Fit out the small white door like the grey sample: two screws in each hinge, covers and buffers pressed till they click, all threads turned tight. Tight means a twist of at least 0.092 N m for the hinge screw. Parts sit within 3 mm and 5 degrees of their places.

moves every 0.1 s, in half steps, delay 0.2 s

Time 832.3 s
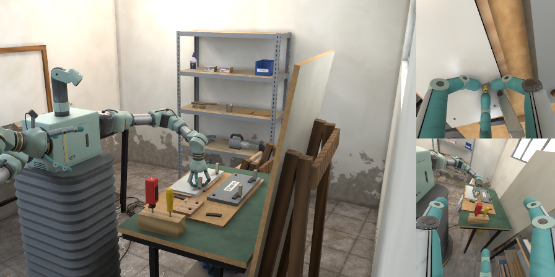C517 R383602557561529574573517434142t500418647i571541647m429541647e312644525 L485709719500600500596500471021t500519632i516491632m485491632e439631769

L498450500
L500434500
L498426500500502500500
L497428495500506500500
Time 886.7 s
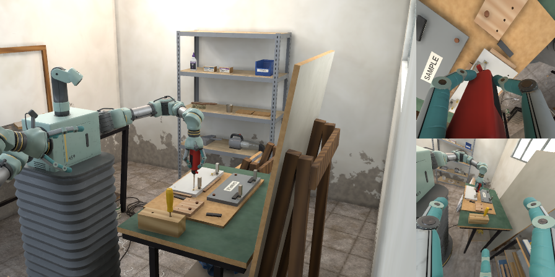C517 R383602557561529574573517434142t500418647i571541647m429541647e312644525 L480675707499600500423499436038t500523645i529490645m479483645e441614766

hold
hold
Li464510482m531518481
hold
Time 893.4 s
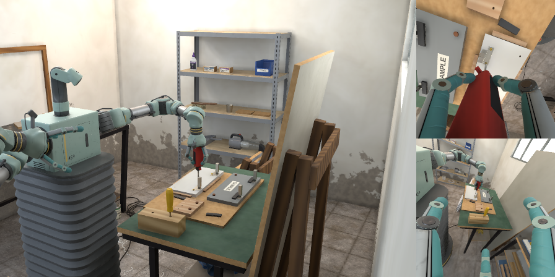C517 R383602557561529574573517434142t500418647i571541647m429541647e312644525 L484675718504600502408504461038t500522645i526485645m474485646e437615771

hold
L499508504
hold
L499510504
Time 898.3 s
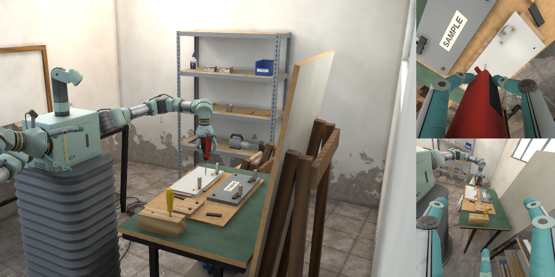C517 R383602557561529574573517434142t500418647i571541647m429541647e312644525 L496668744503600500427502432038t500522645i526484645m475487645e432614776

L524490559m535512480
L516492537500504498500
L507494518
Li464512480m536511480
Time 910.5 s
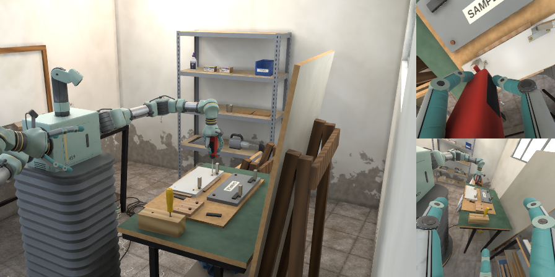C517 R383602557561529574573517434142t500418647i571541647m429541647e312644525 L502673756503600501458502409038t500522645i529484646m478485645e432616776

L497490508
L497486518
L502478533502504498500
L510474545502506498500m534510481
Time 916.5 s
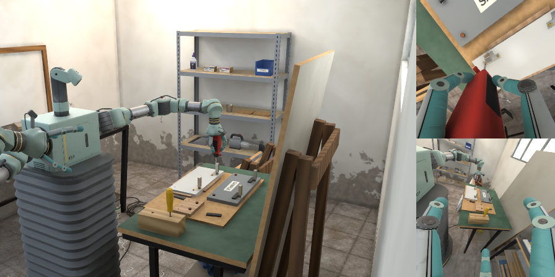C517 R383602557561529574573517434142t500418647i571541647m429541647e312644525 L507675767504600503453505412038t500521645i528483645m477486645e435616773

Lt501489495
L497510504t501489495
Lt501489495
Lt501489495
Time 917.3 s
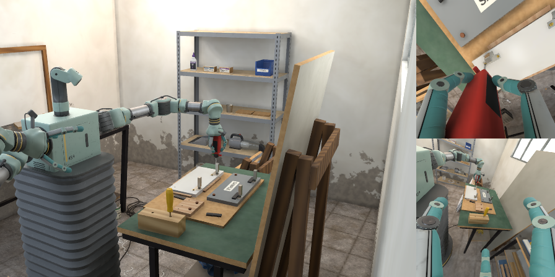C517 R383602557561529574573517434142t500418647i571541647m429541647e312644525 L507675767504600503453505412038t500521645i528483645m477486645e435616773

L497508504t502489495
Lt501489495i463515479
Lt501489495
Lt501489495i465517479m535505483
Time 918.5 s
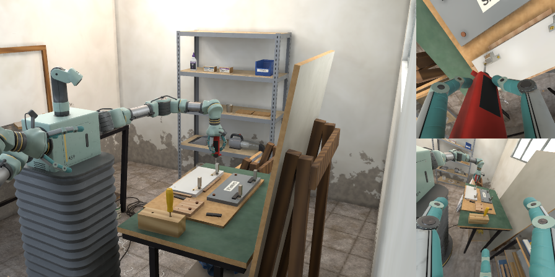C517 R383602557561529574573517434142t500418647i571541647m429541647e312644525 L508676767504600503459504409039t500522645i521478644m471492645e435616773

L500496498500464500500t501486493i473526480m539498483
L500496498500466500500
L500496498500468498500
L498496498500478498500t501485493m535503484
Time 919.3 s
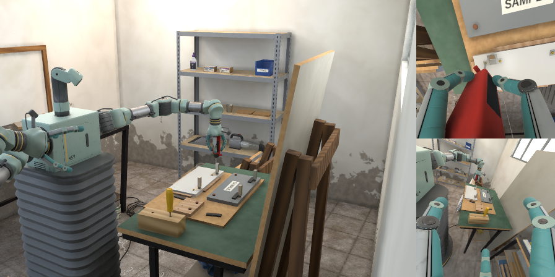C517 R383602557561529574573517434142t500418647i571541647m429541647e312644525 L508675767503600504491504401038t500522645i529486645m478485645e436616772

hold
hold
hold
hold
L498486500
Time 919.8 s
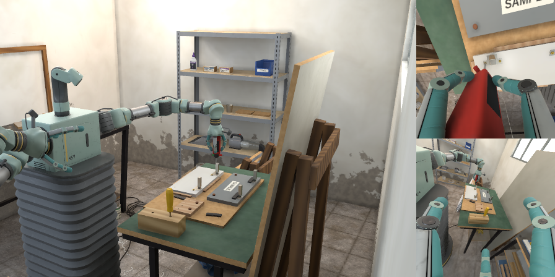C517 R383602557561529574573517434142t500418647i571541647m429541647e312644525 L508675767502600504491504401038t500522645i529485645m478485645e436616772

L498478500
L498476500t501486494i464517480m531506485
hold
hold
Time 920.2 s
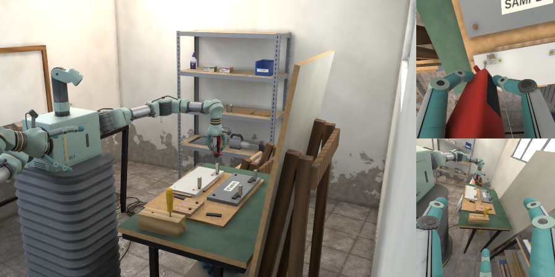C517 R383602557561529574573517434142t500418647i571541647m429541647e312644525 L508675767502600504491504401038t500522645i529486645m478485645e436615772

Lt501486494
L496490499t501486494
Lt501486494
Lt501486494
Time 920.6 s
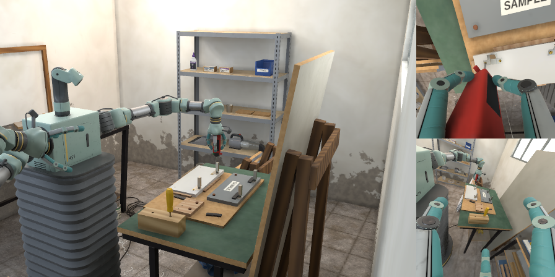C517 R383602557561529574573517434142t500418647i571541647m429541647e312644525 L508674767502600503490504401038t500522645i529485645m478485645e436615772

Lt501486494i464516480
Lt501486494
Lt501486494
Lt501486494
Lt502487494m530506485
Lt502487494
L494490497t502487494
L489488492500504498500t502487494i463515480
L480484484500508498500t502487494m530507485
L461478467500518500500t502487494
L442474451500526500500t502487494
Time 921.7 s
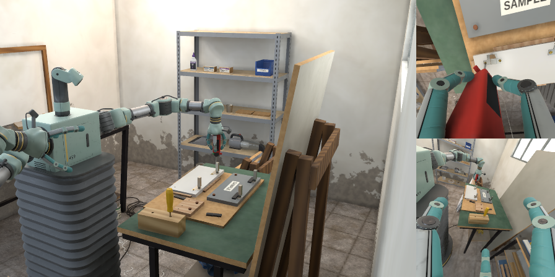C517 R383602557561529574573517434142t500418647i571541647m429541647e312644525 L508673767503600503489504401038t500522645i529485645m478485645e435615773

L421470431500536502500t502487494m531506485
L405470418500542502500t502487494m533506483
L395468408499546504500t502488494i469521482m536505481
L386472402499548508500t502489495i471526483m538506480
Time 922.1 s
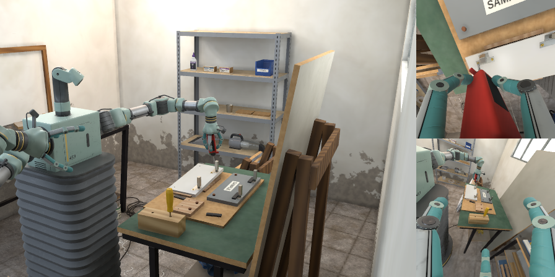C517 R383602557560529574573517434142t500418647i571541647m429541647e312644525 L499670759505600504474505404040t500521645i524479644m473486648e428617780

L379478397498548512500t500485491i474534486m534520477
L381478395498550512500t500486491i478536488m536518477
L387476394498552512500t500485491i483538490m539514477
L393480393498554512500t500487492i484538489m539505481
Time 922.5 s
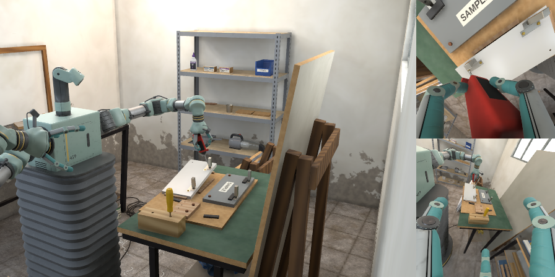C517 R383602558560529574573517434142t500418647i571541647m429541647e312644525 L483665744508600503450507413041t500516643i515466640m469492647e423618784

L405482387496554509500t500489493i484539488m539501483
L416486379494556509500t500491494i484540487m540500483e536468468
L428490369494558509500i481537487m536507483
L440494361494560509500
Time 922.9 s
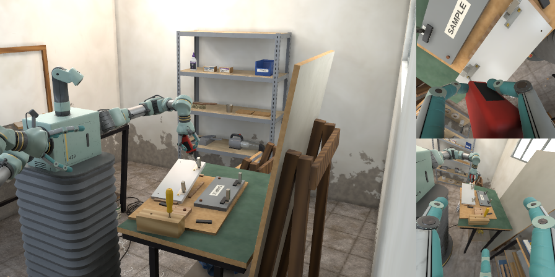C517 R383602557560529574573517434142t500418647i571541647m429541647e312644525 L469662730507600504432508427037t500510640i515465642m470496645e424617783

L447500354492562509500
L462496363493554505500i469519482m529505487
L464496372495550503500i467513481m528506486
L464496374496550501500i465511481m528508486
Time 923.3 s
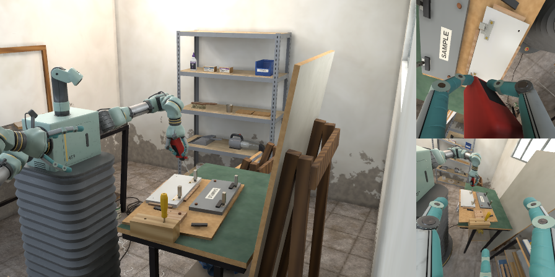C517 R383602556561529574573517434142t500418647i571541647m429541647e312644525 L458661703504600502411505455029t500512639i525483646m475498643e438608768

L464496374498550502500
L463494369498548502500t501491496i468518481m532506486
L465494368498548500500t501490496i471521481m532503487
L465494368498546500500t501491496i471521481e542474367
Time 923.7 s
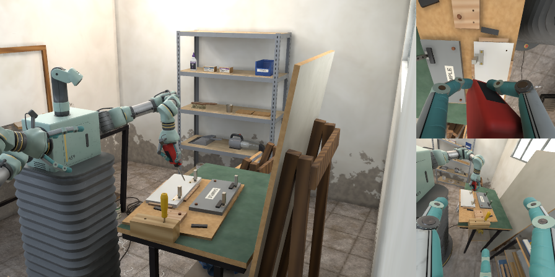C517 R383602557561529574573517434142t500418647i571541647m429541647e312644525 L452661681504600499401504483030t500510639i517475644m472503642e449603749

L464494372498546500500t501491496
L464492374498546500500t501491496
L464494376498546498500t501491495i470521480
L465494378498546498500t501491495
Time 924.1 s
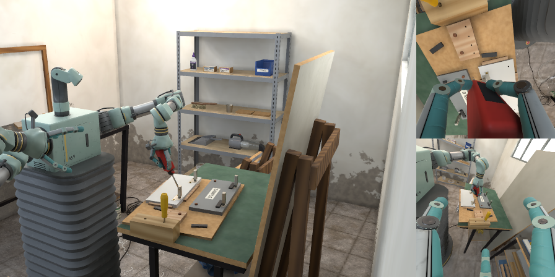C517 R383602556561529574573517434142t500418647i571541647m429541647e312644525 L446661658503600498401503511029t500510639i517474644m472503643e456598726

L469496391498540498500t501492495i470521480
L476498408498534498500t501492496
L483500438498524500500t501492496i470521480
L488500463500516500500t501492496
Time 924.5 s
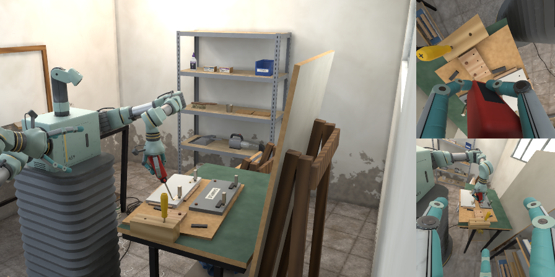C517 R383602556561529574573517434142t500418647i571541647m429541647e312644525 L441660639504600497406504535029t500509639i516473644m472503643e457597709

L495498485t501492496
Lt501492496i469521479
Lt502492496m532502487
Lt502492496
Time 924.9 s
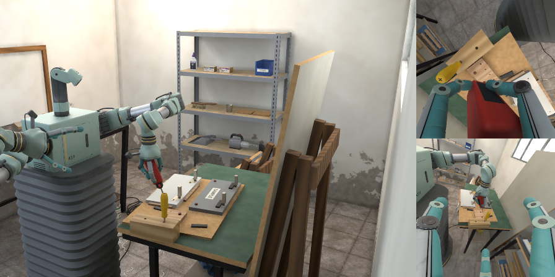C517 R383602556561529574573517434142t500418647i571541647m429541647e312644525 L439661629503600497411504546029t500509640i516473644m472503643e456596699

Lt502493496
Lt502493496m532502488
Lt502493496i469521478
L499496506t502493496m532501488
L501498508t502493496i468521478
Lt502493496
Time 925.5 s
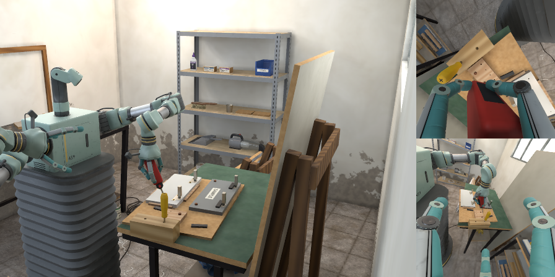C517 R383602556561529574573517434142t500418647i571541647m429541647e312644525 L439661629503600497411504546029t500509640i516473644m472503643e456596699

Lt502493496
Lt502493496i468521477
Lt502493496
Lt502493496
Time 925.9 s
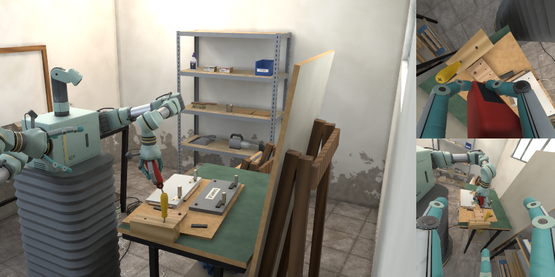C517 R383602556561529574573517434142t500418647i571541647m429541647e312644525 L439661630503600497411504546029t500509639i515472644m472503643e456597700

Lt502493496m532500488
Lt502493496
Lt502493496i467521476
Lt502494496m532500489
Lt502494496
Lt502494496
Lt502494497
Lt502494497m532499489
R499500504t500505500i496498500m504498500 L499494504t502494496
R501506504498500502500 L501492506t502493496i467522475
R506516503i496498500m504498500 L502486511t502494496
R511528504493500505500t500503500i497498500m503498500 L503480515t502494497
R518540503491500506500t500503500i496498500m503498500 L507474519t502494497m532498490
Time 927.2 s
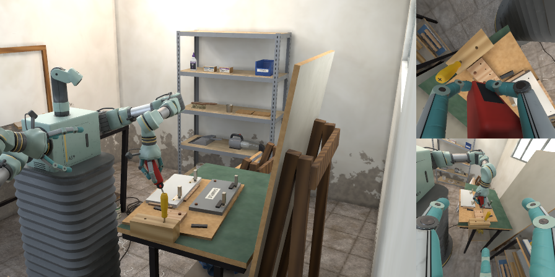C517 R383603556560530574573517434139t500423647i567539647m433539647e312644525 L439661630503600497411504546029t500509639i515472644m472503643e456596700

R522552504488502508500t500503500m503498500 L508470524t502494497
R524560502488502508500t500503500i497498500m503498500 L511468528t502494496
R524564502488502508500t500503500i497498500m503498500e501518504 L511466530t502494496
R524564502488502508500t500503500i497498500m503498500 L511466528t502494496i466523474
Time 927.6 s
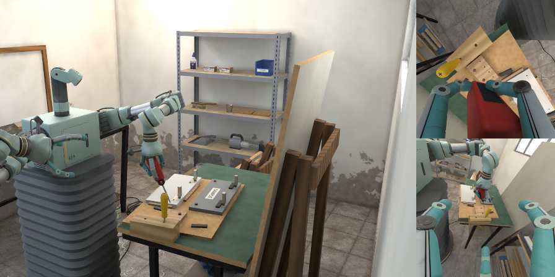C517 R386611556560536572572516432130t500426647i563537647m437536647e311646526 L441657633503600497411504546030t500509639i515472644m472503644e456594704

R526564503488502508500t500503500i497498500m503498500 L511464528t502494496
R526564503488502510500t500503500i497498500m503498500 L511464528t502494497
R523564506486500510500t500503500i497498500m503498500 L509464528t502494496m532497490
R520564512486500510500t500503500i497498500m503498500 L509466528t502494496
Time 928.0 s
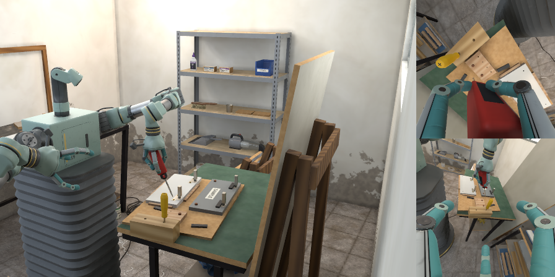C517 R391623556558543569571515431122t500430647i559534647m440534647e310649526 L443652638503600497411504546030t500509639i515472644m472503644e455591709

R515564519486502508500t500503500i497498500m503498500 L508470526t502493496
R512562525488502508500t500503500i497498500m503498500 L508474524t502494497i467522475
R506562532488502508500t500503500i497498500m503498500e501522508 L505480517t502494497
R506560536488502510500t500503500i497498500m503498500e503520507 L504484511t502494497m532497491
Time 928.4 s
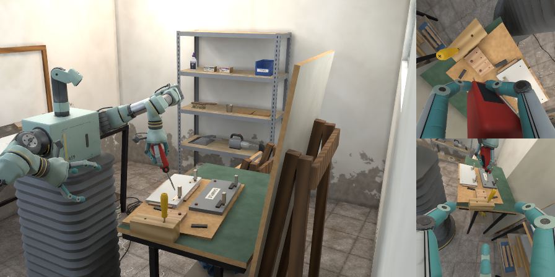C517 R395635557556552565569513429114t500434647i556532647m444532647e309651527 L445647642503600497411504546030t500509639i515472644m472503644e453588714

R503562537488502510500t500503500i497498500m503498500e503522509 L501490506t503493496i466523474
R503562537486502510500t500503500i496498500m504498500e503520507 Lt503493496m532496491
R503562537486502508500t500503500 Lt503493496
R503560537486502508500t500503500i496498500m504498500 Lt503494496i467523474
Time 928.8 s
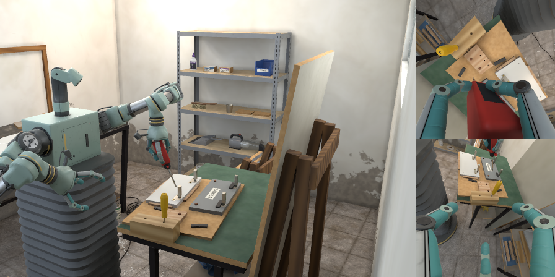C517 R396646563553559560568512428107t500438647i553530647m447530647e309655529 L446645643503600497411504546030t500509639i515472644m472503644e453587715

R503560537488502508500t500503500i496498500m504498500 Lt503494497i467522475
R503560537488502510500t500503500i496498500 Lt503494497
R503562537488502510500t500503500i496498500m504498500 Lt503494496
R503562537486500508500t500504500i496498500m504498500 Lt503493496i467523474
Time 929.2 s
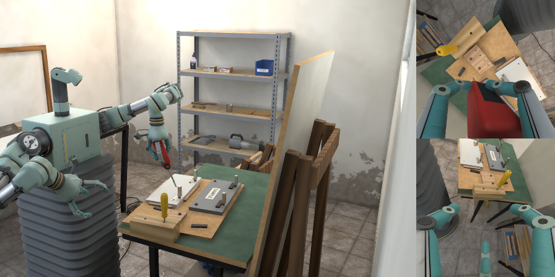C517 R397658569551566555567510426098t500441647i548528647m451528647e309658530 L446645643503600497411504546030t500509639i515472644m472503644e453587715

R503562537486500508500t500504500i496498500m504498500 Lt503493496
R505560538488502508500t500504500i496498500m504498500e522530512 Lt503494497
R505560538488502508500t500503500i496497500m504498500 Lt503494496i467522475
R505558540488502510500t500503500i496497500m504498500 Lt503494496
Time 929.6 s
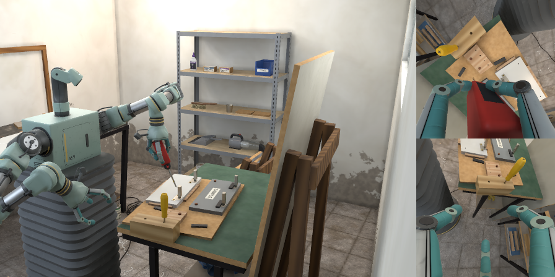C517 R398669575547573549566508425089t500446647i544526647m455526647e311661531 L446645643503600497411504546030t500509639i515472644m472503644e453587715

R503554541486502510500t500504500i496497500m504497500 Lt503494496
R504546543486502508500t500504500i496498500m504497500 Lt503494496
R504536547486502508500t500505500i495498500m504497500 Lt503494497
R505530550488502508500t500505500i495498500m505498500 Lt503494497
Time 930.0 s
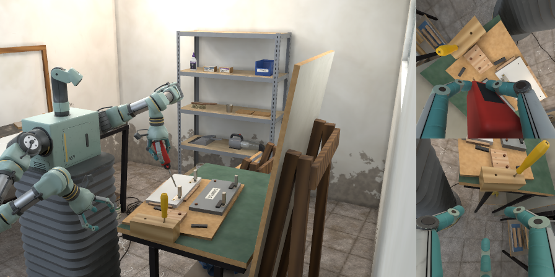C517 R399680581544579543564506424079t500450647i540523647m460523647e316666533 L446645643503600497411504546030t500509639i515472644m472503644e453587715

R505524554488502510500t500505500i495497500m505498500 Lt503494497
R504524554488502508500t500505500i495497500m505498500 Lt503494496i466523474
R504522554486502508500t500505500i495497500m505497500 Lt503494496
R504522554486502508500t500505500i495497500m505497500 Lt503494496
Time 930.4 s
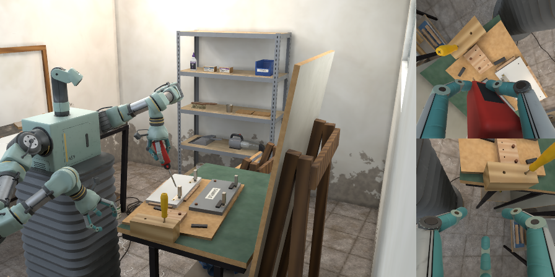C517 R400686589540584536563504422068t500455647i534520647m465521647e325668534 L446645643503600497411504546030t500509639i515473644m472503644e453587715

R505520554486502508500t500506500i495497500m505497500 Lt503494497i467522475m532495491
R504522554488500508500t500506500i495497500m505497500e575512526 Lt503494497
R504522554488500508500t500506500i495497500m505497500e575508526 Lt503494497
R505522554488502510500t500506500i495497500m505497500e577498522 Lt503494497
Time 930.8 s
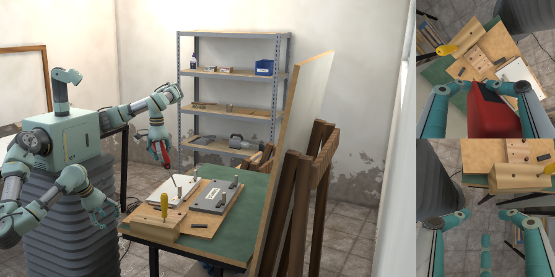C517 R401691598536589529562500422055t500462647i529517647m470517647e337670537 L446645643503600497411504546030t500509639i515473644m472503644e453587715

R505520554486502508500t500506500i495497500m505497500e580484519 Lt503494497
R505522552488502508500t500506500i495497500m505497500e578478520 Lt503494497
R504522554488502508500t500506500i495497500m505497500e579476523 Lt503494496
R505524552488502510500t500506500i495497500m505497500e582476527 Lt503494496
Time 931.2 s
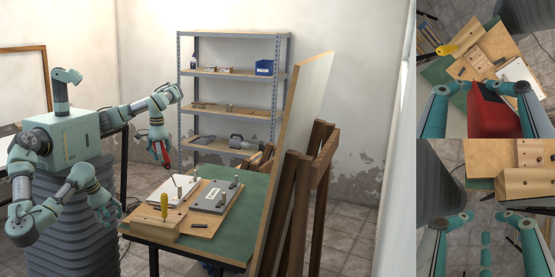C517 R402695607532592522561498421041t500469647i523514647m476514647e351668541 L446645643503600497411504546030t500509639i515472644m472502644e453587715

R504522554486502508500t500506500i495497500m505497500e583476533 Lt503494497
R505522552488502508500t500506500i495497500m505497500e577480536 Lt503494496
R506520548488502508500t500506500i495497500m505497500e572478538 Lt503494497
R507522542491500506500t500506500i495497500m505497500e561478533 Lt503494497
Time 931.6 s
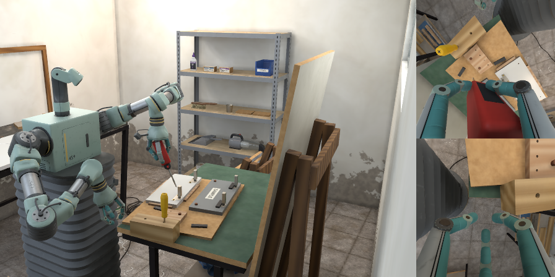C517 R403700616527595514561495421027t500477647i518510647m482511647e365664546 L446645644503600497411504546030t500509639i515472644m472502644e453587715

R506520534493500505500t500506500i495497500m505497500e548482529 Lt503494497
R508518526495500503500t500506499i495497499m505497499e533490522 Lt503494496
R507516518t500506499i494497499m505497499e518498515 Lt503494496
R508516514t500505500i495497500m505497500e508502510 Lt503494496
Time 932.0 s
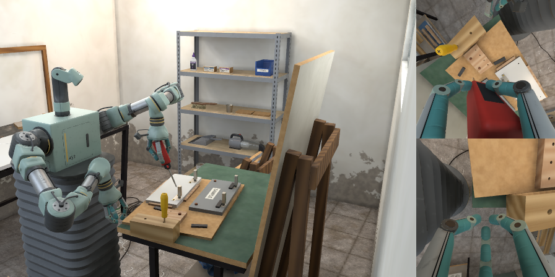C517 R405704623523597509560493421014t500484647i512507647m487508647e375661552 L446645644503600497411504546030t500509640i515472644m472502644e453587715

R508516510t500504500i496497500m504497500e503504507 Lt503494497
R509516508t500504500i496497500m504497500e503506509 Lt503494497
R509516508t500505500i496498499m505497499e501506504 Lt503494497
R509514508t500505500e501506504 Lt503494497m532495490
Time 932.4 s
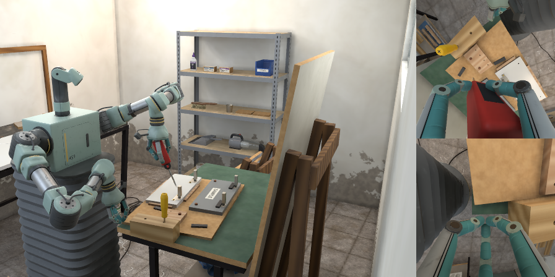C517 R406707625523597508560492421002t500490646i507504647m492504647e376661554 L446645644503600497411504546030t500509639i515472644m472502644e453587715

R507512507t500502500m503499499e501504504 Lt503494496
R505510507t500504497i493496496m507496496e501504504 Lt503494496
R503508505t500504497e504498501 Lt503494496
R502504502e504494499 Lt503494497
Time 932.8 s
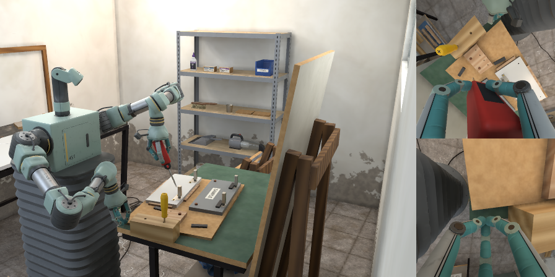C517 R408710626523597508560493421000t500492648i506504648m493504648e377662555 L446645644503600497411504546029t500509639i515472644m472502644e453587715

Lt503494497
R498498500i493496497 Lt503494497
Lt503494496
Lt503494496
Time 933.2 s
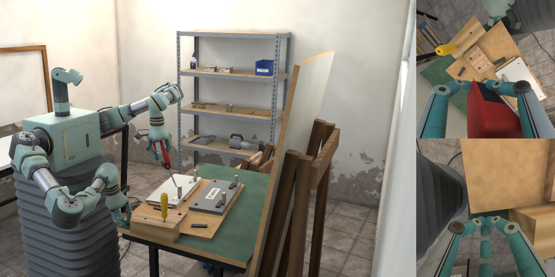C517 R409711627523597508560492421000t500492647i506503647m493503647e378661555 L446645644503600497411504546030t500509639i515472644m472502644e453587715

Lt503494496
Lt503494497
Ri494496496 Lt503494497
Lt503494497
Lt503494497
L494496499t503494497
R496498499m506497497 L494496497t503494496
Rt500504498 Lt503494496
Lt503494496
Lt503495497
